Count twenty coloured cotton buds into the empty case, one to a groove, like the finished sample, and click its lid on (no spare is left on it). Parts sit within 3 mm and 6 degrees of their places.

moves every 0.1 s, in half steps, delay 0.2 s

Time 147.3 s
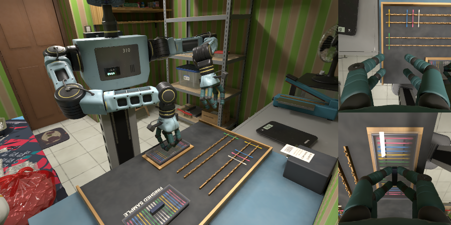C525 R494611407500600500430500572006t519489630i519511630m481511630r481489630e418556394 L545583440523594475428500431040t519528631i519472631m481472631r481528631e551527528

Rt500497500i500503500m500503500r500497500
Rt500496500i500504500m500504500r500496500
hold
R497500501i500503500m500503500r500497500
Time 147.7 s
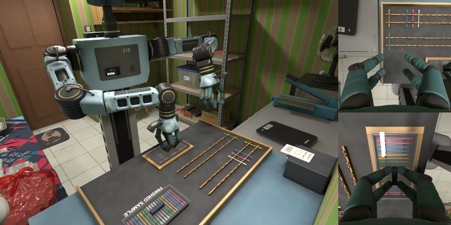C525 R494612408500600500430500571011t519487631i519514631m481513631r481487631e418556394 L545583440523594475428500431040t519528631i519472631m481472631r481528631e551527528

hold
R497498501
R497488501t500500499m500502500r500498500
R497474501t500495500i500506500m500506500r500494500
R496456500t500484500i500516500m500516500r500484500
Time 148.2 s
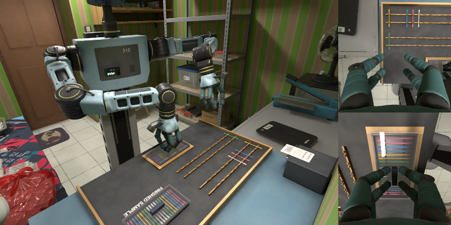C525 R494612408500600500430500571016t519484630i519516631m481516631r481484631e418556394 L545583440523594475428500431040t519528631i519472631m481472631r481528631e551527528

R493440496t500484501
R487424490i500512500m500512500r500488500
R481414485t500495500
R476410482t500498500
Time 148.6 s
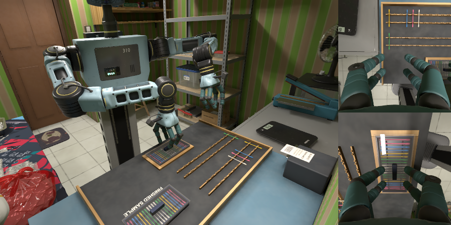C525 R493603407500600500430500572045t519469631i519530631m481530631r481470631e418552393 L545583440523594475428500431040t519528631i519472631m481472631r481528631e551527528

R473418478
R477436480t500499500
R483454486
R488476493e495480493
